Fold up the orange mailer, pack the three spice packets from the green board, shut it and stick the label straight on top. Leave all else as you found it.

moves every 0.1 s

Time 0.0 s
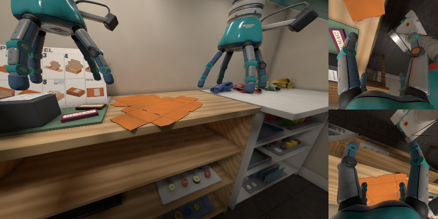C519 R541507321500600501400500509126t500427623i572500623m500572623r428500623e600484288 L457505303500600499600500492126t500573623i573500623m500427623r427500623e391477295

R500499499t500501500i499500500m500499500r501500500 L500499499
R496502499504492501500t500505500i495500500m500495500r505500500e506496498
R491506499510480504500e516488494
R488509499514473505500t500504500i496500500m500496500r504500500e520483492 L500498499
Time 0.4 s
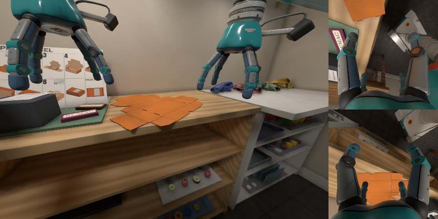C519 R539509321495599510401496489122t500432623i567500624m500567624r433500624e602482287 L457505303500600499600500492126t500573623i573500623m500427623r427500623e391477295

R488511498516471504500t500504500i496500500m500496500r504500500e517490492
R487511498517471502500t500508500i496500500m500496500r504500500e513502493
R487512498517471500500t500503500i496500500m500496500r504500500
R487511498518472499500t500508500i491500500m500491500r509500500
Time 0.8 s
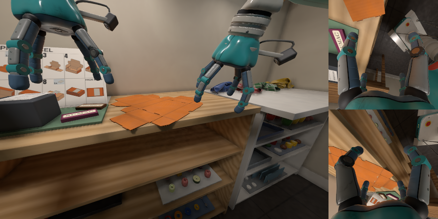C519 R533515321484594531415503447111t500438624i562500624m500562624r438500624e608480284 L457505303500600499600500492126t500573623i573500623m500427623r427500623e391477295

R488511497519473498500t500507502i485500502m500485502r515500502
R488511497520474496500t500500499i499500499m500499499r501500499
R488512497520474495500t500505499i497500499m500497499r503500499
R487511497521475493500t500507499i494500499m500494499r506500499
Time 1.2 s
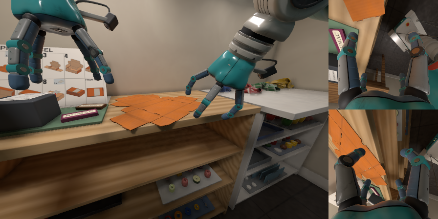C519 R527520321474583550443529423096t500445623i555500624m500555624r445500624e612485281 L457505303500600499600500492126t500573623i573500623m500427623r427500623e391477295

R488511497522477492500t500509499i496500499m500496499r504500499
R488511497522478491500t500509500i491500500m500491500r509500500
R488511497523478490500t500508500i495500500m500495500r505500500
R488510497524479489500t500506500i495500500m500495500r505500500
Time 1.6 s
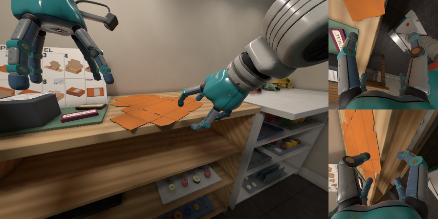C519 R521525320466567566477562425077t500456623i547500623m500547623r453500623e612489280 L457505303500600499600500492126t500573623i573500623m500427623r427500623e391477295

R489510497524481487500t500505500i494500500m500494500r506500500
R489510497525482486500t500504500i490500500m500490500r510500500
R489510497525484486500t500505500i494500500m500494500r506500500
R489510497526485485500t500505500i495500500m500495500r505500500
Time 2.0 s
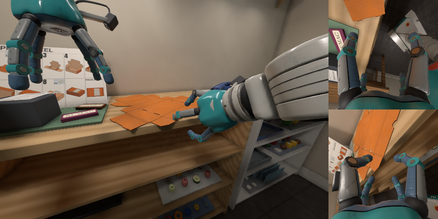C519 R516530319459548578509587451064t500461623i539500623m500539623r461500623e611494280 L457505303500600499600500492126t500573623i573500623m500427623r427500623e391477295

R489509498526487484500t500505500i494500500m500494500r506500500
R490509498527488483500i493500499m500493499r507500499
R490508498527490483500t500512497i482500495m500482495r518500495
R490508497527492483500t500504500i496500500m500496500r504500500
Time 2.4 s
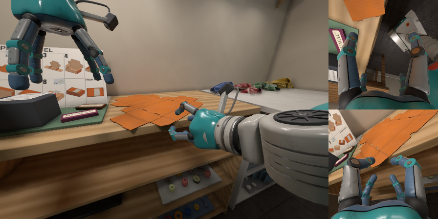C519 R512534319455525586538592493043t500470622i527500621m500527621r473500621e606500281 L457505303500600499600500492126t500573623i573500623m500427623r427500623e391477295

R491508497527494482500t500504500i497500501m500497501r503500501
R491508497527495481500t500502501i500500502m500500502r500500502
R491507498527496481500t500504501i497500501m500497501r503500501
R493504498521498486500t500504500i496500500m500496500r504500500
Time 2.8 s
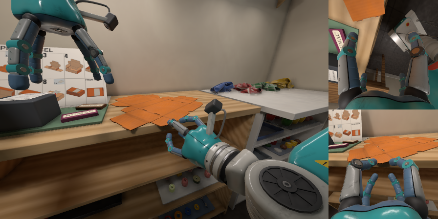C519 R508538318453503588561573530039t500474623i526500623m500526623r474500623e599505282 L457505303500600499600500492126t500573623i573500623m500427623r427500623e391477295

Rt500504500i496500500m500496500r504500500
Rt500508497i488500496m500488496r512500496
Rt500516493i477500489m500477489r523500489
Rt500504499i494500498m500494498r506500498
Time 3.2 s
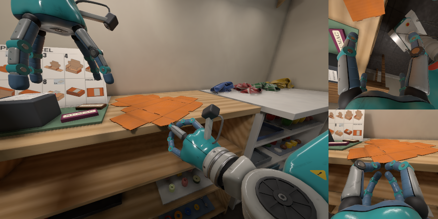C519 R508538318453500588563571533011t500486619i510500617m500510617r490500617e597506283 L457505303500600499600500492126t500573623i573500623m500427623r427500623e391477295

Rt500495503i508500504m500508504r492500504
hold
R500497499
hold
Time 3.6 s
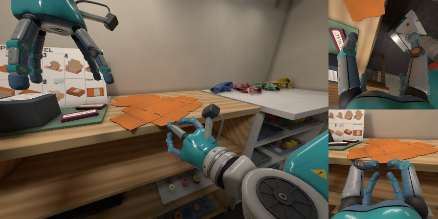C519 R508538318453500588563571533030t500478623i521500623m500521623r479500623e597506283 L457505303500600499600500492126t500573623i573500623m500427623r427500623e391477295

hold
R499498501
R495500509
R491501517
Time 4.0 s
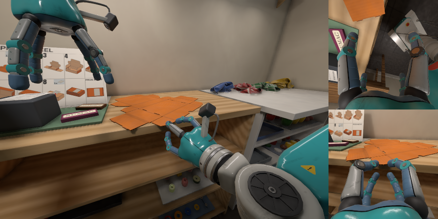C519 R506538321453500588563571533031t500478623i522500623m500522623r478500623e596506283 L457505303500600499600500492126t500573623i573500623m500427623r427500623e391477295

R490501518
R492499514
R494498510
R496498508e493495504
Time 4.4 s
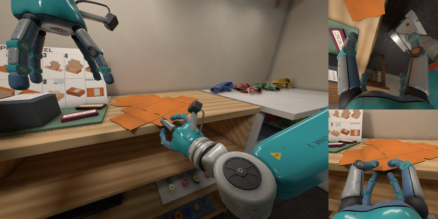C519 R503539327453500589563571533031t500478623i522500623m500522623r478500623e593506284 L457505303500600499600500492126t500573623i573500623m500427623r427500623e391477295

R497498504e496496503
hold
hold
Rt500504500i496500500m500496500r504500500
Rt500505500i495500500m500495500r505500500
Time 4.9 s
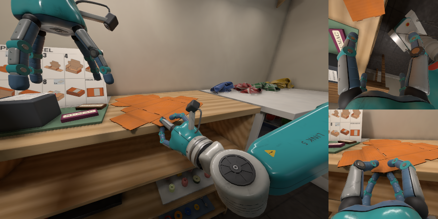C519 R502539327453500588563571533029t500479623i522500623m500521623r478500623e592505285 L457505303500600499600500492126t500573623i573500623m500427623r427500623e391477295

Rt500505500i495500500m500495500r505500500
Rt500505500i494500500m500494500r506500500
Rt500505500i494500500m500494500r506500500
Rt500505500i494500500m500494500r506500500
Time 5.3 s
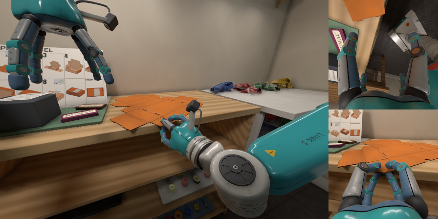C519 R502539327453500588563571533016t500485623i515500624m500515624r485500624e592505285 L457505303500600499600500492126t500573623i573500623m500427623r427500623e391477295

Rt500505500i494500500m500494500r506500500
Rt500505500i494500500m500494500r506500500
Rt500505500i494500499m500493499r506500499
Rt500500499i493500499m500499499r502500499
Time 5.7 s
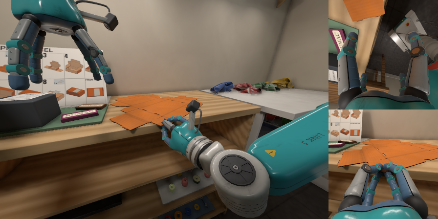C519 R502539327453500588563571533006t500490624i509500624m500510625r490500624e592505285 L457505303500600499600500492126t500573623i573500623m500427623r427500623e391477295

Rt500510494i485500491m500484490r516500491
Rt500519486i472500478m500471478r529500478
Rt500525480i465500466m500464466r536500466
Rt500524482i466500468m500465468r534500468
Rt500523483
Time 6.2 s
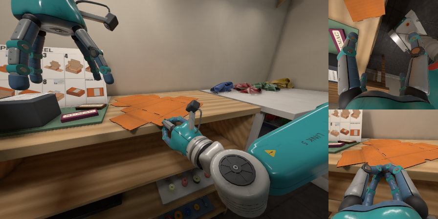C519 R502539327453501588563571533001t500493621i507500623m500508623r493500623e592505285 L457505303500600499600500492126t500573623i573500623m500427623r427500623e391477295

hold
hold
R499498499501501500500
R499498499501503500500
R498498498500505500500
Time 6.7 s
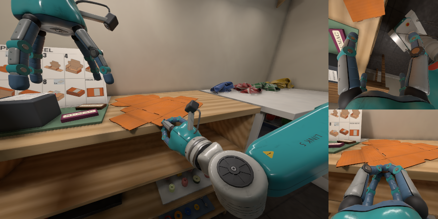C519 R502539327455500589563571532001t500493622i507500623m500508623r493500623e591506285 L457505303500600499600500492126t500573623i573500623m500427623r427500623e391477295

R497498497500507500500
R495498497500510500500
R495498497500511500500
R494498496500512500500
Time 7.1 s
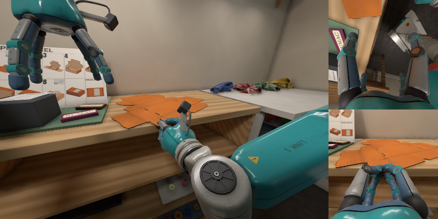C519 R501539326467501594567571523001t500493621i507500623m500508623r493500623e585510284 L457505303500600499600500492126t500573623i573500623m500427623r427500623e391477295

R494498496501513500500
R493498496501514500500
R493498496500514500500
R494498496500512500500
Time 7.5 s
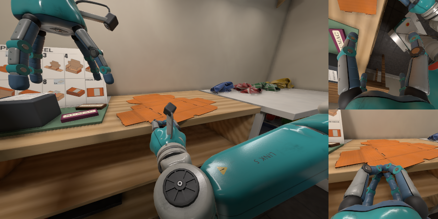C519 R498539325487501599570571509001t500493621i507500623m500508623r493500623e574517283 L457505303500600499600500492126t500573623i573500623m500427623r427500623e391477295

R495498497501511500500
R495498497501510500500
R495498498500509500500
R497498498500507500500t500522483i466500467m500466469r534500469
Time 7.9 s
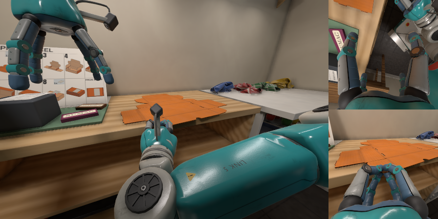C519 R496539324502500600571571498001t500493621i507500623m500508623r493500623e565520280 L457505303500600499600500492126t500573623i573500623m500427623r427500623e391477295

R499498498500504500500
hold
hold
Rt500512493i480500486m500480487r520500487 Lt500492500i491500500m500509500r509500500
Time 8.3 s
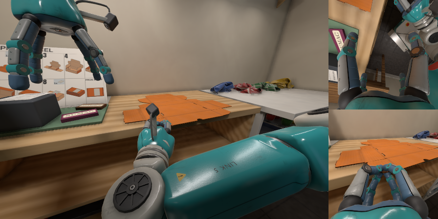C519 R496539324505501600571571496001t500493621i507500623m500508623r493500623e564521280 L457505303500600499600500492126t500573623i573500623m500427623r427500623e391477295

Rt500500501i499500500m500499500r501500500 Lt500488500i488500500m500512500r512500500
Rt500499500i501500500m500501500r499500500 Lt500489500i489500500m500511500r511500500
Rt500498499i502500499m500502499r498500499 Lt500491499i490500499m500511499r510500499
Rt500497499i503500499m500503499r497500499 Lt500494500i489500500m500511500r511500500
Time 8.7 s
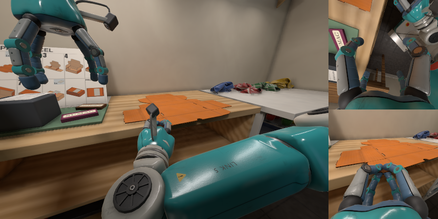C519 R496539324505501600571571496006t500491622i509500623m500510623r490500623e564521280 L457505303500600499600500492105t500559623i559500623m500441623r441500623e391477295

Rt500494500i508500500m500506500r493500500 Lt500495500i489500500m500511500r511500500
Rt500492501i509500500m500507500r492500500 Lt500495500i488500500m500512500r512500500
Rt500495501i506500500m500505500r495500500 Lt500493500i488500500m500512500r512500500
Rt500498501i502500500m500502500 Lt500492500i488500500m500512500r512500500
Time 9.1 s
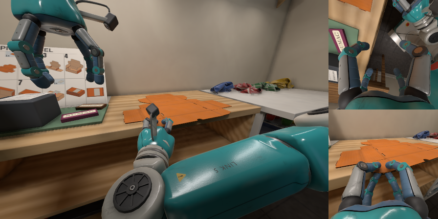C519 R496539324505501600571571496020t500483623i517500623m500516623r484500623e564521280 L457505303500600499600500492083t500552623i545500623m500455623r455500623e391477295

Lt500491500i495500500m500505500r505500500
Lt500491500i495500500m500505500r505500500
Lt500491500
Lt500497500i492500499m500508499r508500499
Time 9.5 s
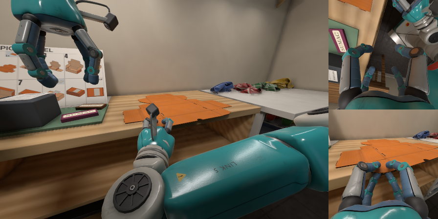C519 R496539324505501600571571496020t500483623i517500623m500517623r483500623e564521280 L457505303500600499600500492065t500541623i538500623m500462623r462500623e391477295

Lt500486497i476500493m500524493r524500493
Lt500496499i495500499m500505499r505500499
Lt500499500i507500501m500493501r493500501
R499498497t500493500i507500500m500507500r493500500 Lt500504501m500487503
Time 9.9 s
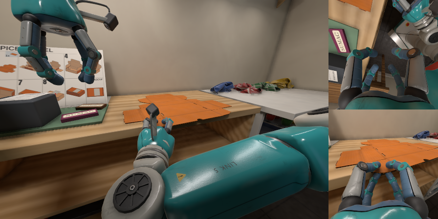C519 R496539324505501600571571496020t500483623i517500623m500517623r483500623e564521280 L457505303500600499600500492049t500534622i529500622m500472622r472500622e391477295

R499498492
R506493488500497500500t500493500i507500500m500507500r493500500e513507496
R519484488500492500500t500488500i513500500m500513500r487500500e536508495
R532475493500488500500t500487500i514500500m500514500r487500500e556502496
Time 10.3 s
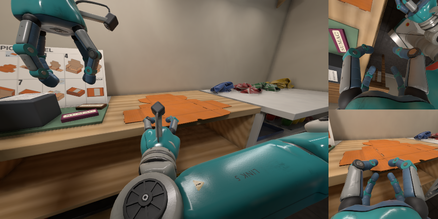C519 R500536320500501600571571499039t500473623i525500623m500525623r474500623e571523278 L457505303500600499600500492059t500536623i536500623m500464623r464500623e391477295

R539470501501485500500e567486500
R542468507501484500500r494500500
R542467509501484500500
R532474506500487500500
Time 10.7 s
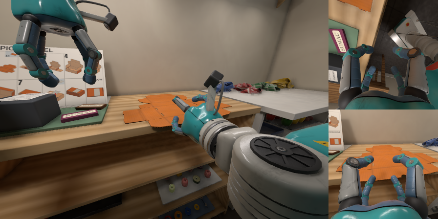C519 R517523322477500597569570517059t500464623i536500623m500536623r464500623e601511278 L457505303500600499600500492059t500536623i536500623m500464623r464500623e391477295

R515486502
hold
hold
hold
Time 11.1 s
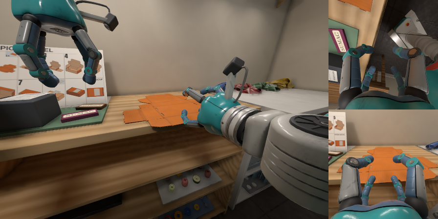C519 R520520323471500596568570520060t500464623i537500623m500537623r464500623e607507277 L457505303500600499600500492059t500536623i536500623m500464623r464500623e391477295

hold
hold
L500497498
L500496498
hold
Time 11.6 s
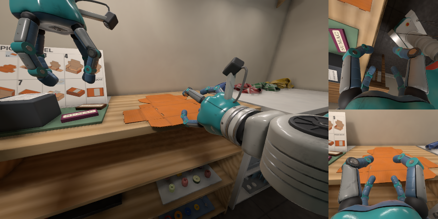C519 R520520323472500596568570520060t500464623i537500623m500537623r464500623e607507277 L457504303500600499600500492059t500536623i536500623m500464623r464500623e391477295

hold
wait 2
R498497500500499502500
R496495501500497504500
R493493502501495505500
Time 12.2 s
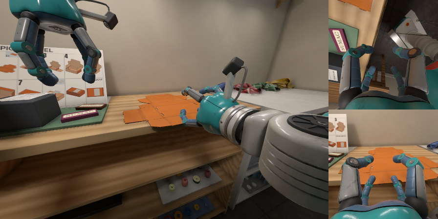C519 R519519323470500595566572521060t500464623i537500623m500537623r464500623e607507277 L457504303500600499600500492059t500536623i536500623m500464623r464500623e391477295

R490491504501494507500e499495503
R486489505500492510500e498493504
R483487505500490512500e499493504
R481485504499488513500e499492504
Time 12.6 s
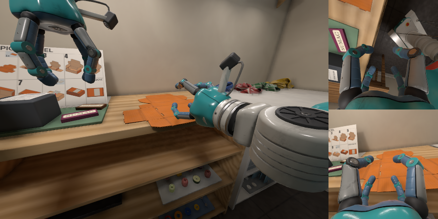C519 R513515325459494591552581529060t500464623i537500623m500537623r464500623e607504279 L457504303500600499600500492059t500536623i536500623m500464623r464500623e391477295

R479485504498485514500e500491504
R477483504497483514500e500490504
R476483503495482514500e500489504
R476483502493480513500e499487505
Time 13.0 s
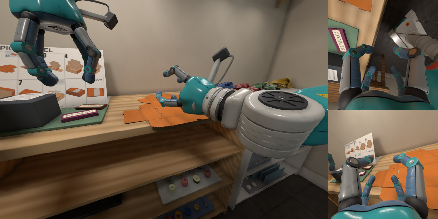C519 R503509327440488579526591534060t500464623i537500623m500537623r464500623e606500280 L457504303500600499600500492059t500536623i536500623m500464623r464500623e391477295

R476485500491479512500e500487505
R477486499488478510500e499487505
R479487498485478508500e498485505
R481491497483478505500e498485505
